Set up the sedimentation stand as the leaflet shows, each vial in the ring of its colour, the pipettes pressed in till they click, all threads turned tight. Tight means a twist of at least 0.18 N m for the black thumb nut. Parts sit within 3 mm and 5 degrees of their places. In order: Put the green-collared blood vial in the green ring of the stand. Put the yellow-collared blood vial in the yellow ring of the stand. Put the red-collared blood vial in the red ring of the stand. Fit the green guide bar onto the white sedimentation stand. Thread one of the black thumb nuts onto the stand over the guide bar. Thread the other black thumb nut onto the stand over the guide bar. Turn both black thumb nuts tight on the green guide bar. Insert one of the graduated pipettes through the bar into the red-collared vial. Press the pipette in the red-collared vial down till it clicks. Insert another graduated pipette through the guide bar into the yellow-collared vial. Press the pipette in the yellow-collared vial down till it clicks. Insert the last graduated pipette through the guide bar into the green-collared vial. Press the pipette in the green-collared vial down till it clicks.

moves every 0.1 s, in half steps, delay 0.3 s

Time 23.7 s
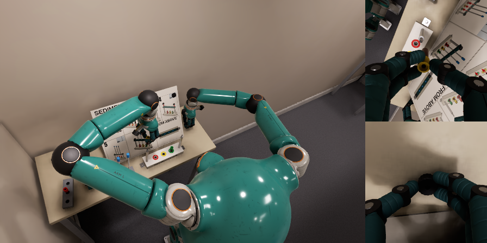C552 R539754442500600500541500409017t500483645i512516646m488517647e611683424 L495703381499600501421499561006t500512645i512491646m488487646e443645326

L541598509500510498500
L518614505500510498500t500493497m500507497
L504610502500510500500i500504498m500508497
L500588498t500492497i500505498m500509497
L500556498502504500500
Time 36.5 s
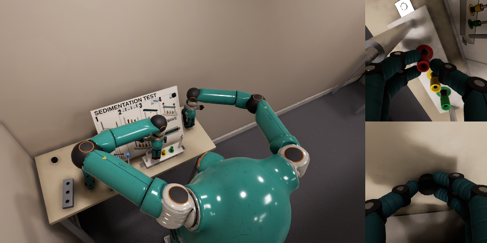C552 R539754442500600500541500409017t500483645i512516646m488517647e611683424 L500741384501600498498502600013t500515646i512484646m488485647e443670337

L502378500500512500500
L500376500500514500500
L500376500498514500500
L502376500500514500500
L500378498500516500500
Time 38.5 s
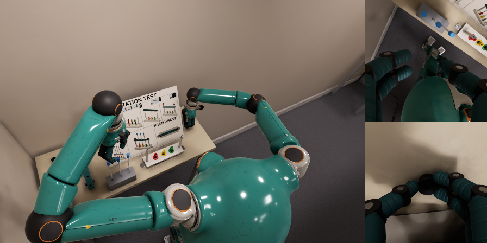C552 R540754442500600500541500409017t500483645i512516646m488517647e611683424 L459671343500600499554501584036t500527646i512474646m488474647e443644277

L393510565500520502500
L399522566502520502500
L409542561502520502500e486508553
L428572548502518502500e491512533
L453594534502516504500e493516511
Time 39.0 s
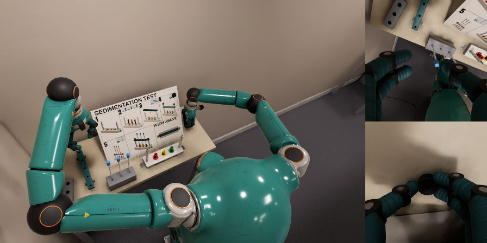C552 R539754442500600500541500409017t500483645i512516646m488517647e611683424 L430674356500600499568501573036t500527646i512474646m488474647e439646289

L477616520500516504500
L493620509502516502500
L500622502502516502500
L500622500502514502500
L500624502502512500500
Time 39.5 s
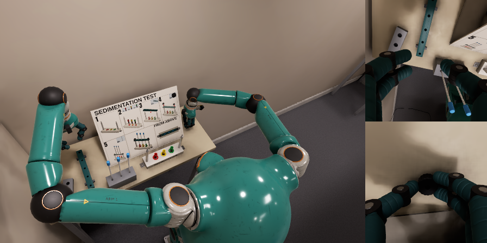C552 R540754442500600500541500409017t500483645i512516646m488517647e611683424 L419700364499600499579501561036t500527646i512474646m488474647e438651292

L500622502502512500500
L500620500500512500500
L500612500500510500500
L498586500
L500554500502502502500
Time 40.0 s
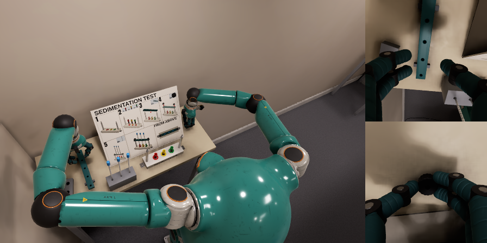C552 R539754442500600500541500409017t500483645i512516646m488517647e611683424 L419733364499600500586501551036t500527646i512474646m488474647e436658292

L500526500502502502500
hold
hold
hold
L500508500
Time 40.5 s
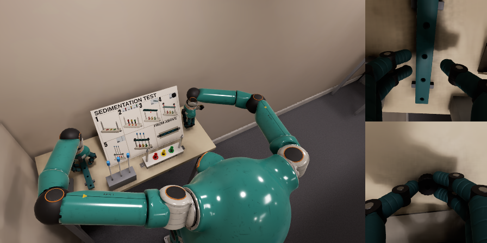C552 R540754442500600500541500409017t500483645i512516646m488517647e611683424 L419746364499600501588501548036t500527646i512474646m488474647e435662294

L498516500t500496500i500503500m500505500
L498526498498500498500t500495500i500504500
L498528498t500495500i500504500m500505500
L498526500t500495500i500504500m500505500
L498522500t500495500i500504500m500505500
Lt500495500i500504500m500505500
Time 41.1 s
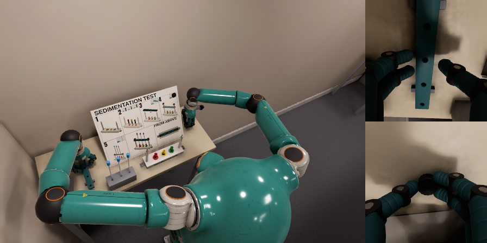C552 R540754442500600500541500409017t500483645i512516646m488517647e611683424 L419751363500600500588500548028t500523646i512477646m488479647e435664296

L500504498t500500499i500504501m500501500
Lt500496499i500501500m500503499
Lt500490496i500505498m500508497
L500502500t500484494i500509496m500512495
Lt500482493i500511496m500514495
L500498500500502500500
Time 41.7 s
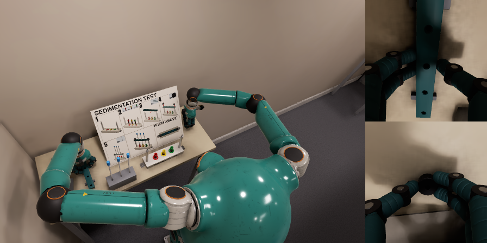C552 R540754442500600500541500409017t500483645i512516646m488517647e611683424 L419754363500600500588500548022t500520645i512481646m488481647e434665296

L500484500t500484494
L500462502500504500500
L500428502500510500500
L502402500500518500500
L500386500502524500500
L502382500500528500500
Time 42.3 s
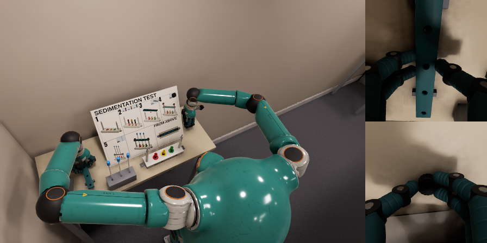C552 R539754442500600500541500409017t500483645i512516646m488517647e611683424 L419749363500600500589501546021t500519645i512481646m488481647e435662294

L502380500500532498500
L502380500500534498500
L504384502500536500500e504474504
L515392507498538500500e505476510
L535412515498536500500
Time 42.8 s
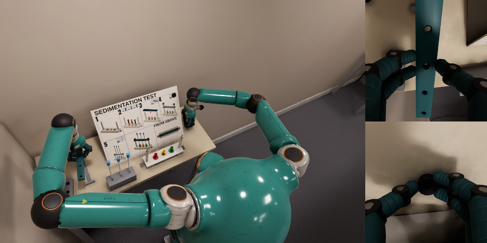C552 R540754442500600500541500409017t500483645i512516646m488517647e611683424 L419718363500600500597500522021t500519645i512481646m488481647e437654290

L556444524500534500500
L579480536500536500500
L598506542498540500500
L608522544498542500500
L608526542500542500500
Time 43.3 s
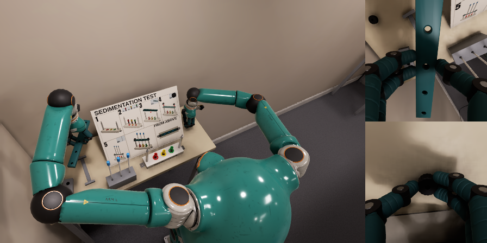C552 R540754442501600500541500409017t500483645i512516646m488517647e611683424 L428695367499600500599501490021t500519645i512481646m488481647e437650294

L611530535500542498500
L613530529500542498500e500510554
L612530523500540498500e505504558
L614530519500540500500
L613530511500538500500
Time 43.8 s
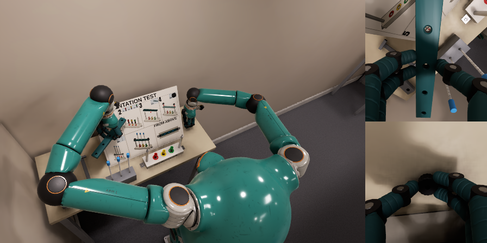C552 R540754442501600500541500409017t500483645i512516646m488517647e611683424 L457701378499600500588501452021t500519645i512481646m488481647e437653308

L615530505500536498500
L614530497500534498500
L612528493500530500500
L612528491500526500500
L604526492500522498500e536508579
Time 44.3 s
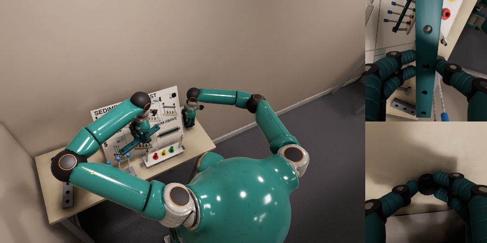C552 R540754442500600500541500409017t500483645i512516646m488517647e611683424 L488709381499600500566501425021t500519645i512481646m488481647e440657326

L580520494500516498500
L548512494500510500500
L524504496
hold
L500500500500500498500i500512496
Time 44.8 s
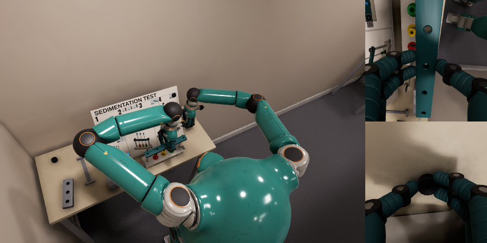C552 R540754442500600500541500409017t500483645i512516646m488517647e611683424 L513716379499600500549501413021t500519645i512481646m488481647e448659344

hold
L498500502
L493500511
L488500521
L482500531502500502500
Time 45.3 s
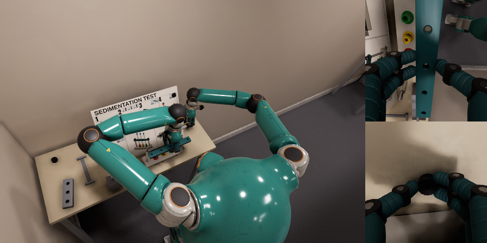C552 R539754442500600500541500409017t500483645i512516646m488517647e611683424 L515716378499600500548501412021t500519645i512481646m488481647e448659345

L481500538
L481500536
L484498527
L491498515502500502500
L498502504
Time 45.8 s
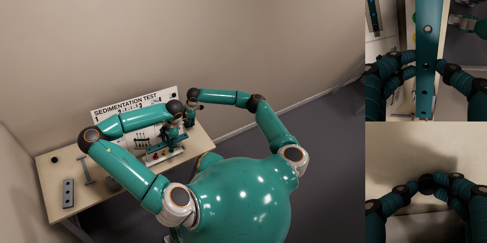C552 R540754442500600500541500409017t500483645i512516646m488517647e611683424 L511716386498600501548501412021t500519645i512481646m488481647e448660345

L500516500
L502532500
L500538500
L500538500
L500524500
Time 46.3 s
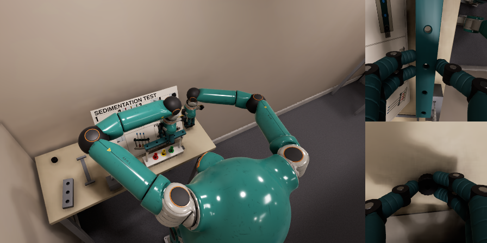C552 R540754442500600500541500409017t500483645i512516646m488517647e611683424 L510719388498600502548503412021t500519645i512481646m488481647e448662346

hold
hold
Lt500484494i500510497
hold
L502506500
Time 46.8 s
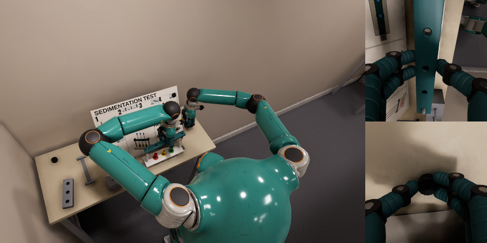C552 R540754442501600500541500409017t500483645i512516646m488517647e611683424 L510723388498600502548503412020t500519645i512481646m488482646e448664346

L502500500
L502498500
L502498500500502500500
L502498500
L502498500
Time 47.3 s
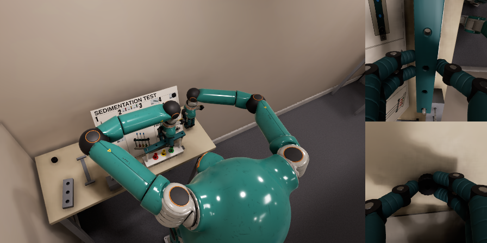C552 R539754442501600500541500409017t500483645i512516646m488517647e611683424 L510723388498600502548503412021t500519645i512481646m488482647e448664346

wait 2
L502500500
L502504500
L502506500
L502508502
L502508502
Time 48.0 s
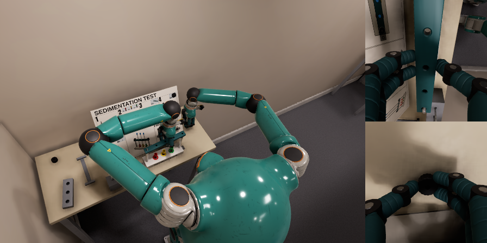C552 R539754442500600500541500409017t500483645i512516646m488517647e611683424 L510723388498600502547503412021t500519645i512481646m488481647e448664346

L502508502
L502508500
L502506500
hold
hold
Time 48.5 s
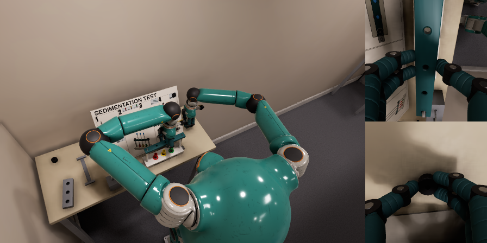C552 R539754442500600500541500409017t500483645i512516646m488517647e611683424 L510725388498600502547503412021t500519645i512481646m488481647e448665346

R502488498500498500500t500510496m500490496 Lt500488496i500509497m500510497
R505474490500496500500t500512496i500492498m500489496 L500498502t500496499i500503499m500504499
R514458469500486500500 Lt500501500i500499500m500499500
R524448444500472500500t500512495i500491497 L502496500
R532436425500458500500 L502482500t500501499i500498500m500498500e502484496
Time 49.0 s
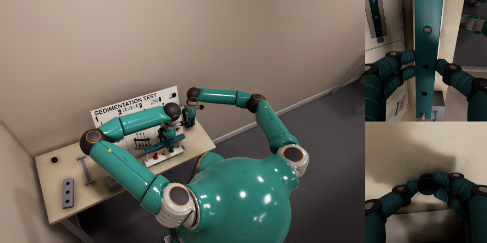C552 R540751441500600500542500409017t500483645i512516646m488516646e612682424 L510725388498600502547503412022t500519645i512481646m488481647e448666346

R533428413498446500500 L498466498500498500500t500502500i500497500m500497500e499474492
R523422408498436500500 L483450489500490500500t500505500i500495500m500495500
R509424407498430498500 L466450475498482500500i500496500
R485418411500428498500 L440466457500472500500
R465418416498428498500e451452492 L417492442500462500500
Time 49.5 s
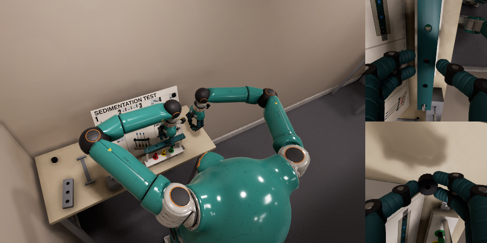C552 R547734422500600501575501433016t500483645i512516647m488516646e622672425 L509719388498600502550503413029t500523645i512477646m488477647e448661344

R446422422498430498500 L403514439500454498500t500501500
R434432429500438500500 L397522446500450500500
R439460441500454500500 L392528458500446500500
R450484454498468500500 L389528471502442500500
R470512472498480500500 L386530481500438500500
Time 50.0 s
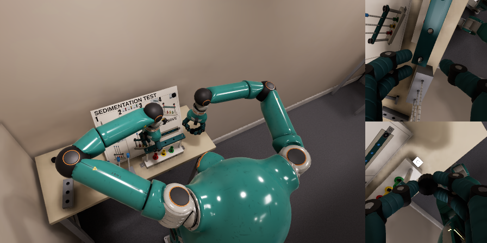C552 R537713400500600501600500492016t500483645i512516647m488516646e608660423 L487717374498600501577502436035t500526645i512475646m488475647e437658318

R487526487500488500500 L385528491500438500500
R496522496500494500500 L384530499500436500500
L384528505502434500500e502496474
R500502502 L382528507502434500500
L384528507502436500500
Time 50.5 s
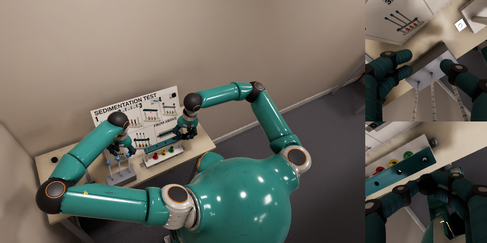C552 R529715393501600500599499510016t500483645i512516647m488516646e599662420 L457725370499600501599502488035t500527645i512475646m488475647e436657298

L386530509500436500500
L384530509500436500500
L382528509502440502500
L384528509502444502500
L382528509502448500500
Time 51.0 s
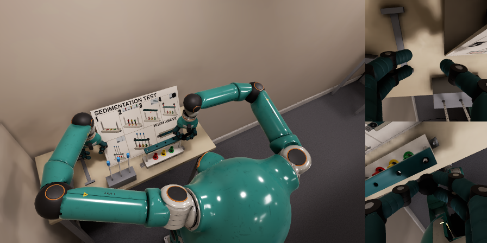C552 R529715393501600500600499510016t500483645i512516647m488516646e599662421 L425733372500600500588500547035t500527645i512475646m488475647e435660298

L386530509502452500500
R500500500 L394534510502460500500
L406536509500466500500
L432536507500476502500
L462534505500486502500
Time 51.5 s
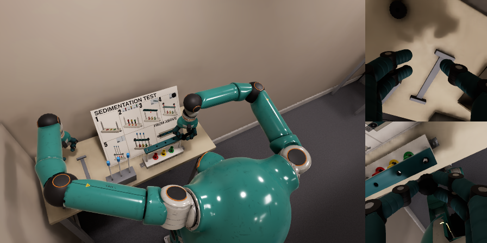C552 R529715393501600500600499510016t500483645i512516647m488516646e599662421 L395741374500600501557499582035t500527645i512475646m488475647e435669311

L482524503500494502500
hold
L500502502
hold
hold
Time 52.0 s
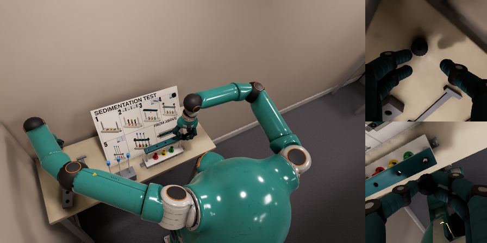C552 R529715393501600500600499510016t500483645i512516647m488516646e599662421 L384748375500600501546499589035t500527645i512475646m488475647e437677321

R499500508 L494506500
R496500522 L488514499t500498500i500501500m500502500
R494500531 L486524499t500490500i500510500m500511500
R496500530 L486530499t500498500i500502500m500502500
R498504522 L490528499t500499500m500502500
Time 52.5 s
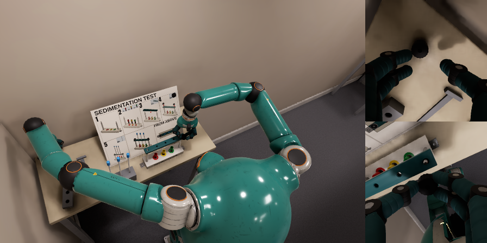C552 R529715395501600500600499510016t500483645i512516647m488516646e599662421 L383749374499600501546499589035t500526645i512475646m488475647e437678323

R499508510 L496524498t500495500i500505500m500505500
R500512500 L498516498t500495500i500505500
R500514498 Lt500495500
R500514500 Lt500499500i500501500m500502499
R500514500e502500502 Lt500493498i500504499m500505498
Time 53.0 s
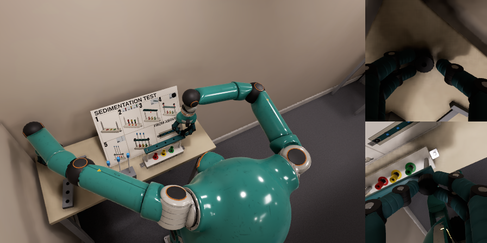C552 R528717400501600500600499510016t500483645i512516647m488516646e600664421 L381755374499600501547499588020t500519646i512481647m488482647e439683328

R500510500 Lt500489495i500507497m500509496
Lt500486494i500509496m500511496
Li500509497
Lt500490497i500507498m500509497
Lt500492497i500506498
